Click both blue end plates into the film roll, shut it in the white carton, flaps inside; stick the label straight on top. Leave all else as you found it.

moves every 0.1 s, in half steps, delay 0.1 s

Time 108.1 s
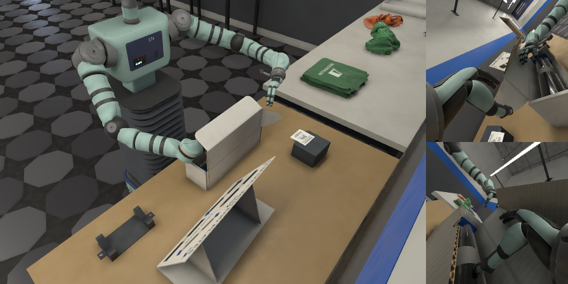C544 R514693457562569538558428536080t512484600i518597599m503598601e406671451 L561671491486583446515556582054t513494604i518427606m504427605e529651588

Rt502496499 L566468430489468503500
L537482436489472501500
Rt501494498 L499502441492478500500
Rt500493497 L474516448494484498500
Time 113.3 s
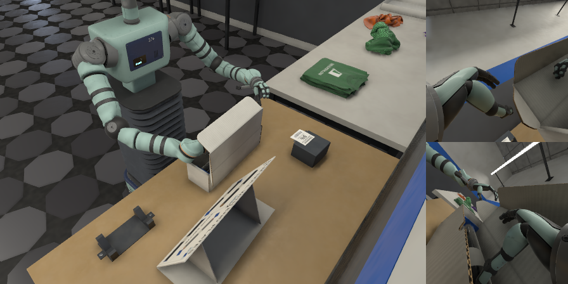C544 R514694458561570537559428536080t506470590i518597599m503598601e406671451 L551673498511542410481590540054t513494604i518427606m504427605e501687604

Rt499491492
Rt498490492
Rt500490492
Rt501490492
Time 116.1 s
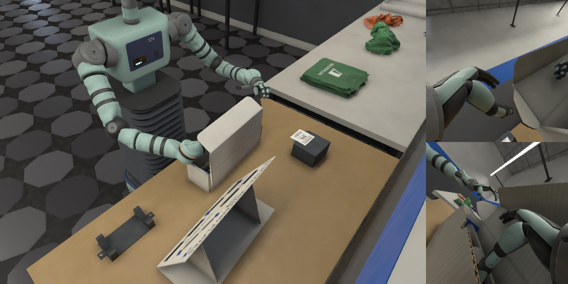C544 R514694457562569538559427536080t512468589i518597599m503598601e406672452 L551673498511543410481590540054t513494604i518427606m504427605e500687604

Rt494497496
Rt495497496
Rt496497496
Rt494497496
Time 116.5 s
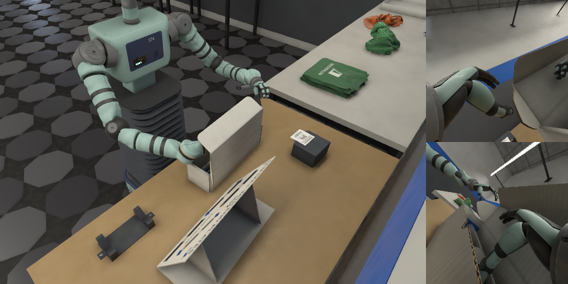C544 R514694457562569538559427536080t511468589i518597599m503598601e406672452 L551673498511543410481590540054t513494604i518427606m504427605e500687604

Rt498497496
Rt497498497
Rt495497497
Rt498497497
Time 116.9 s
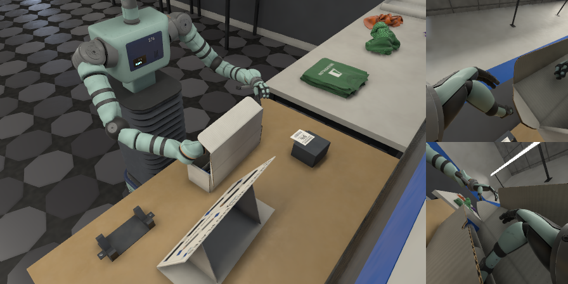C544 R514694457562569538558427536080t511468589i518597599m503598601e406672452 L551673498511543410481590540054t513494604i518427606m504427605e500687604

Rt497497497
Rt497499497
Rt496499498
Rt497499498
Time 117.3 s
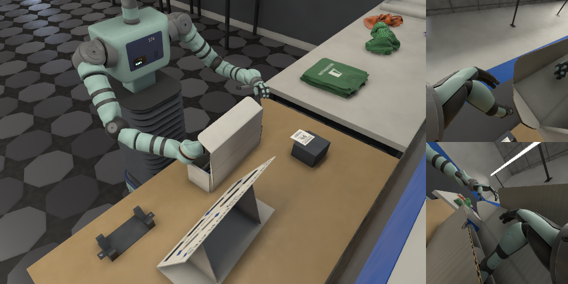C544 R514695457562569538558427536080t511468589i518597599m503598601e406672452 L551673498511543410481590540054t513494604i518427606m504427605e500687604

Rt498499498
Rt498498498
hold
Rt499498499
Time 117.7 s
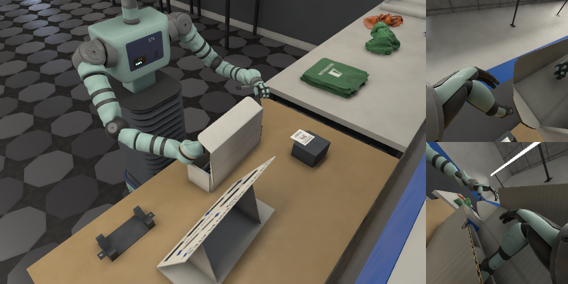C544 R514694457562569538558427536080t511468589i518597599m503598601e406672452 L551673498511543410481590540054t513494604i518427606m504427605e500687604

Rt498499499
hold
Rt497500499
Rt496500499
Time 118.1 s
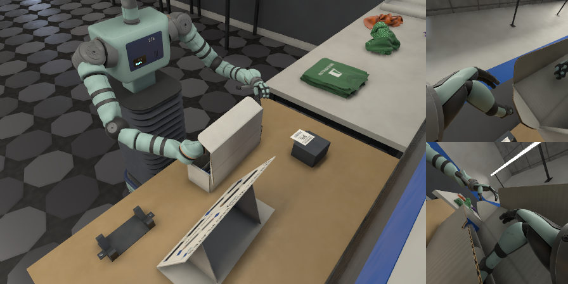C544 R514694457562569538558427536080t512468589i518597599m503598601e406672452 L551673498511543410481590540054t513494604i518427606m504427605e500687604

hold
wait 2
Rt497501500
hold
Rt499501500
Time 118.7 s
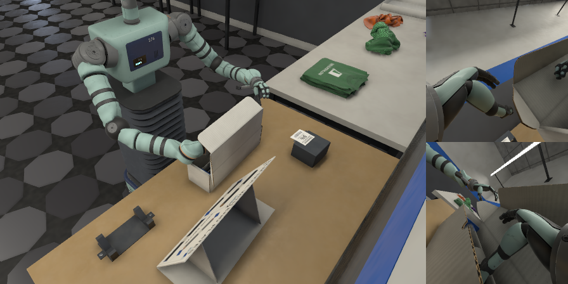C544 R514695457562569538558427536080t511469589i518597599m503598601e406672452 L551673498511543410481590540054t513494604i518427606m504427605e500687604

hold
Rt497500501
Rt497500501
Rt498500501
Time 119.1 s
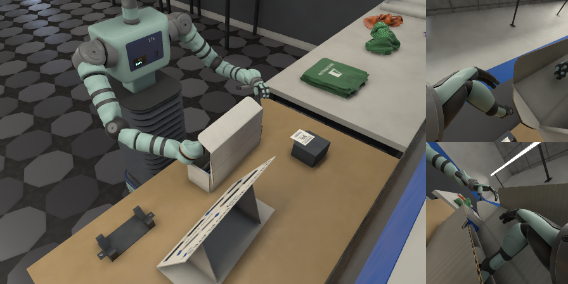C544 R514694457562569538558427536080t512469589i518597599m503598601e406672452 L551673498511543410481590540054t513494604i518427606m504427605e500687604

Rt498501501
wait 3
Rt499501501
hold
Rt498502501
Rt500501501
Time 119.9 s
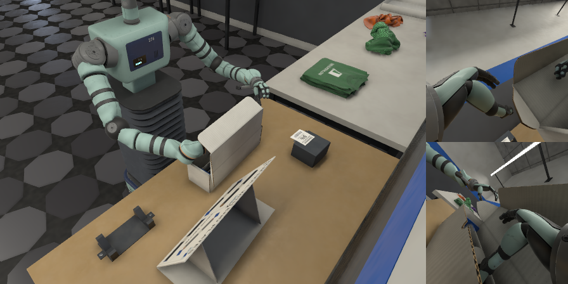C544 R514694457562569538559428536080t512469590i518597599m503598601e406672452 L551673498511543410481590540054t513494604i518427606m504427605e500687604

hold
Rt498501501
Rt498502502
Rt498501501
Rt497502501
Rt497502501
Rt496502501
Rt495502502
Rt498502501
Rt497502501
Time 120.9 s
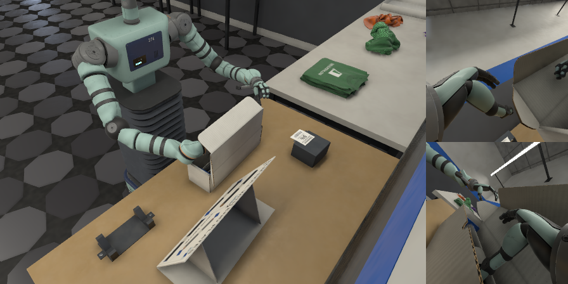C544 R514695457562569538559427536080t513471591i518597599m503598601e406672452 L551673498511543410481590540054t513494604i518427606m504427605e500687604

Rt502501501
Rt499502501
Rt502502502
Rt499502501
Rt501502502
Rt500501501
Rt499501501
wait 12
Rt498501501
hold
Rt498502501
hold
hold
Rt498502501
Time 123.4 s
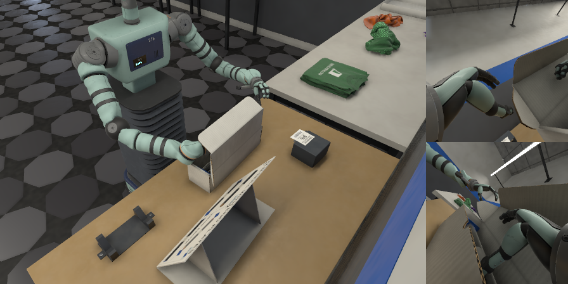C544 R514695457562569538558427536080t515472592i518597599m503598601e406672452 L551674498511543410481590540054t513494604i518427606m504427605e500687604

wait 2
R495486503t498502501e499504504
R489476503t499499502i500498501m500497502 L497496503
R471474491501504498500t499504504i500492504m500491504 L487488523502498494500
R450474474501508496500t499509506i500489506m500488504 L472480542502500486500
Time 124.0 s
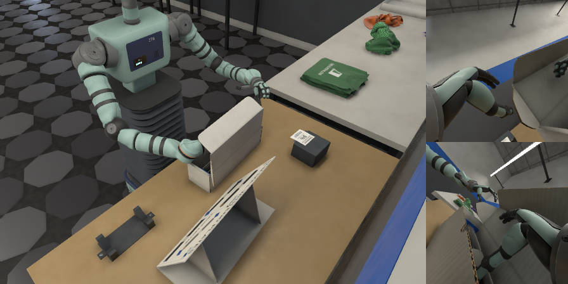C544 R512692457562568538558427536080t514473594i518596600m503596602e402673451 L551673499511543410481590540054t513494604i518427606m504427605e500687607

R430472461501512496500t499511506i500490505m500488503 L439492540502510480500
R421470452503514497500t499511506i500490503m500490501 L413510523505518476500
R419472443503514497500t500510505i500490501m500489500 L412522485509520478500
R423476438503514499500t500509504i500488500m500489500 L424528449513520479500
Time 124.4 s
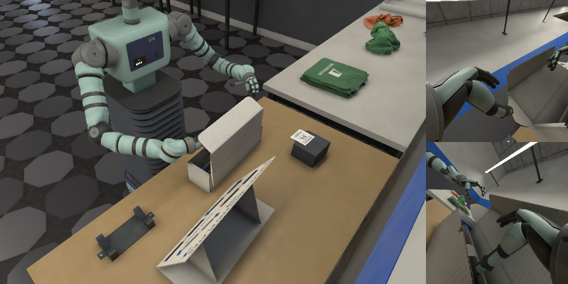C544 R497686447567567532560425529080t513485601i518583606m503582605e383674446 L537674506511544411499590545054t513494604i518427606m504427605e495688615

R429480432501514503500t500512502m500495500 L440530425514518483500e524498455
R432482429501512504500t500512501i500497499m500496500 L450530413513516485500
R433482427501512504500t500510500i500498500 L455528410515516486500
R439480427501514504500t500502500i500498500 L458526412515514486500
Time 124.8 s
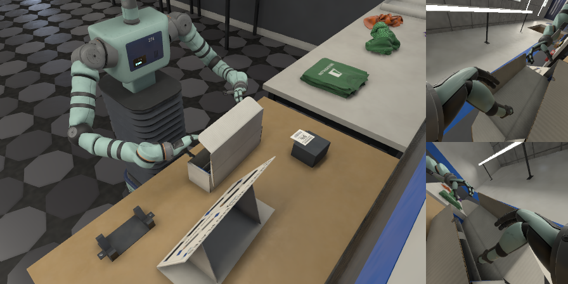C544 R481682431569568525564427522063t513499604i518574605m503574605e369669442 L524681488506552415516584552054t513494604i518427606m504427605e502687603

R465474424501516504500t500510501i500492500m500496500 L469524423514510490500
R500468420501516504500t500503500i500499500m500499500 L485522435514508494500
R535464427501516504500t500512500i500495500m500497500 L496522440516506497500
R562462436503516505500t500500499i500504500m500502500e573472481 L499524443513506498500
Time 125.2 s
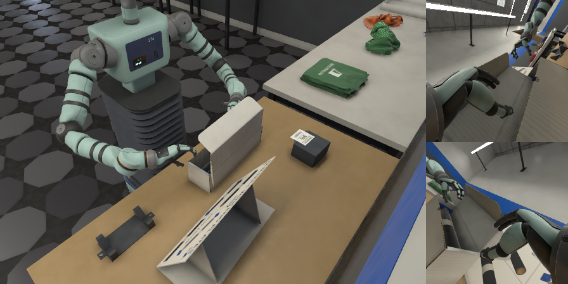C544 R477677413569570518569429513052t513506605i518570605m503571605e371663438 L518688472504560420526577559054t513494604i518427606m504427605e508682589

R571462440501516504500t500499500e586470485 L499524443513506498500
R572460443499516504500 L500520448513504498500
R572460443501516504500 L498514466509502499500
R572464449501518504500 L497512484504500499500
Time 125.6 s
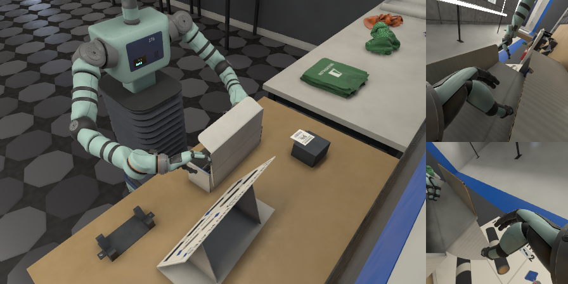C544 R492669399569572511572431504054t513506605i518573605m503573605e391654435 L518693459501567426529570565054t513494604i518427606m504427605e510679577

R567480479499516504500 L499508497
R562500511499514504500 L499506502
R554514529497514503500 L499506502
R542518538497512503500 L499506502
